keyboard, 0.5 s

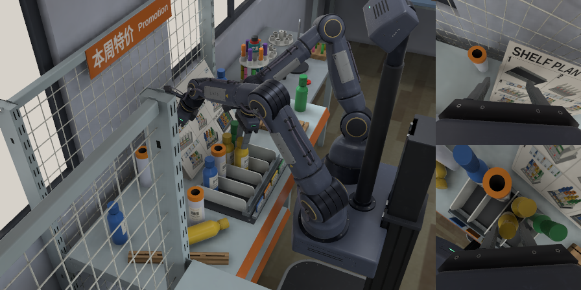R 63 1120 1380, -19 98 -7, -31 0 95, 45. L -180 1048 1399, -49 83 28, 26 -17 95, 78. Base. Camera 1278, -1 64 77, 100 2 0

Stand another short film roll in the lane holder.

R> d36 r75 w56 e14 l2 z13 L> a47 r37 s74 k7 e12 l4
